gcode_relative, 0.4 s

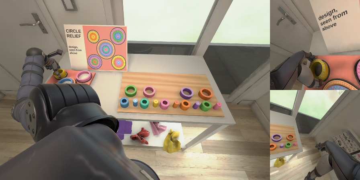R 499 -100 348, 0 0 -100, 100 0 0, 96, tips 15 -12 123, 21 106 124, 4 106 125, -13 107 122, -28 104 102. L 94 845 53, 0 -6 -100, -23 -97 6, 67, tips 16 -6 125, 24 -88 126, 6 -88 125, -10 -42 56, -22 -42 51. Base. Head 49 52. Camera 100 57 609, 40 47 -79, 75 -66 0

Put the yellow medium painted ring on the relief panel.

T2 G91 G1 X0.8 Y0.7 Z-4.0 A2.1 B-0.4 C14.6 S52.2
T2 M100 (thumb) -1.4 5.1 1.0
T2 M100 (index) 0.0 -4.1 0.2
T2 M100 (middle) 0.0 -2.9 1.1
